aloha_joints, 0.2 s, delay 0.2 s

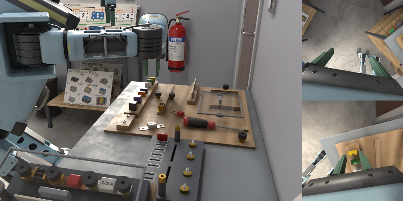R joints 121 9 -89 83 -91 91 16, 522 12 867, 0 0 -100, 85 -53 0, 39. L joints 13 120 35 113 121 -90 37, 418 369 1046, 0 0 -100, 0 -100 0, 110. Torso joints 342. Base. Camera 128 -1147 1255, 29 87 -39, 95 -32 0
[0.225, 2.094, 0.606, 1.967, 2.112, -1.576, 0.641, 1.00, 2.106, 0.160, -1.545, 1.454, -1.590, 1.590, 0.277, 0.35, 0.342, 0.000, 0.000, 0.000]

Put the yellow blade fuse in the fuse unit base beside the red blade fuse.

[0.225, 2.094, 0.606, 1.967, 2.112, -1.576, 0.641, 1.00, 2.072, 0.158, -1.568, 1.449, -1.622, 1.558, 0.275, 0.35, 0.342, 0.000, 0.000, 0.000]
